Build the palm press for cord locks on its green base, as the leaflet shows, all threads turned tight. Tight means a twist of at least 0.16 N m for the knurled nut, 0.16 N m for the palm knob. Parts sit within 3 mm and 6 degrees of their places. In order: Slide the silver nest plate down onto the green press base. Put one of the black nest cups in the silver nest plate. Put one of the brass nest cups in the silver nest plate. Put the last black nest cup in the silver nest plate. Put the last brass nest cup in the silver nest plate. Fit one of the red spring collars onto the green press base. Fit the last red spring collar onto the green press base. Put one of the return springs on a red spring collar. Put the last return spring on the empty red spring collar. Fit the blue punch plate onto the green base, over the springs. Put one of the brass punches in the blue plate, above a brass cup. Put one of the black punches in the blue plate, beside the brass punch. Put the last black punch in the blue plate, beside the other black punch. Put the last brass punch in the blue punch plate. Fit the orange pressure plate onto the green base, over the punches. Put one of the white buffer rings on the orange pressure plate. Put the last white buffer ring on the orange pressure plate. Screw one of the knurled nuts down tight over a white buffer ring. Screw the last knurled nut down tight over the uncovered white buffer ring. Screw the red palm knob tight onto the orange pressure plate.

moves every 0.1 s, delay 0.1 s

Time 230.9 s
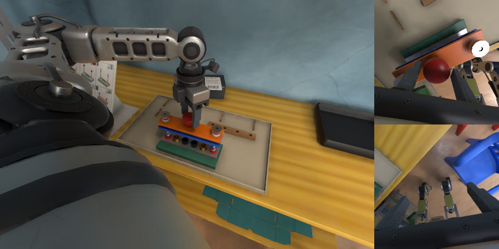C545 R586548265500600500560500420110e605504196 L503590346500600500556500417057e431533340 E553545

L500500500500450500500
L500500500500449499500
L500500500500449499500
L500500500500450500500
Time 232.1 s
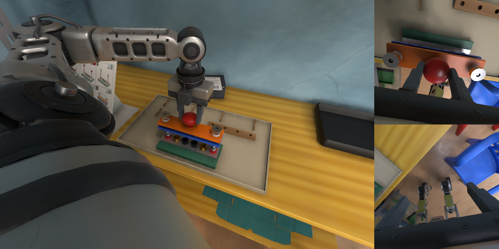C545 R586548265500600500560500420110e605504196 L503590346500600500586500449046e431533340 E553545

L500500500501555500500
L500500500500555500500
L500500500500555500500
L500500500500555500500
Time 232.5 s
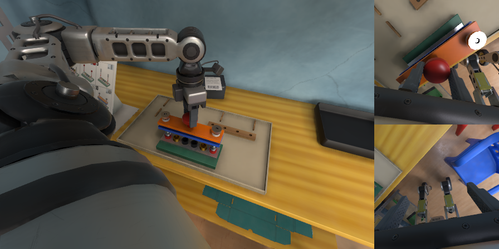C545 R586548265500600500560500420110e605504196 L503590346500600500520500402046e431533340 E553545

L500500500501556500500
L500500500501556500500
L500500500500555500500
L500500500500555500500
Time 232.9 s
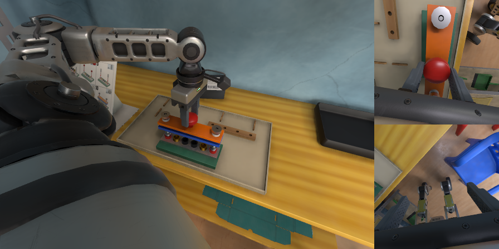C545 R586548265500600500560500420110e605504196 L503590346500600500440500420046e431533340 E553545

L500500500500555500500
L500500500500555500500
L500500500500555500500
L500500500501555500500
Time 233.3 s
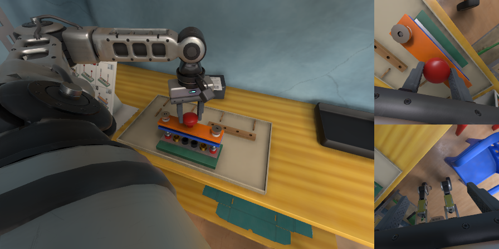C545 R586548265500600500560500420110e605504196 L503590346500600500400500490046e431533340 E553545

L500500500501555500500
L500500500500555500500
L500500501500552500500
L500500500500533500500
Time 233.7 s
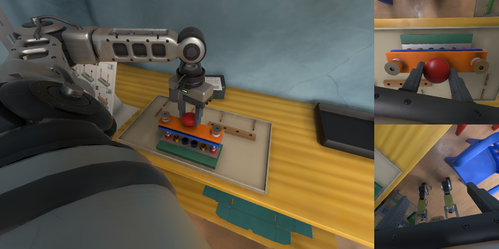C545 R586548265500600500560500420110e605504196 L503590346500600501426499567046e431533340 E553545

hold
hold
hold
L500500500500477499511
